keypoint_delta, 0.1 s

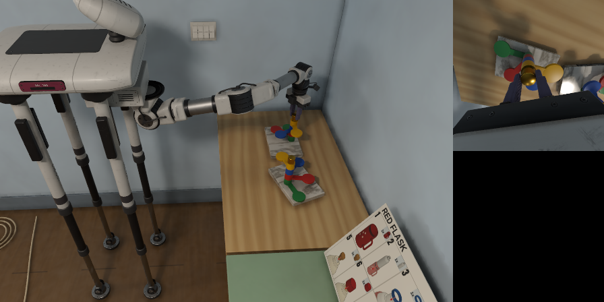R 320 953 1356, -2 100 -1, 54 0 -84, 29. Base. Camera 1124, 0 65 76, 100 0 0

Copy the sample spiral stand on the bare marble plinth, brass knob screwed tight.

R500499500529500479479500520 B500500500
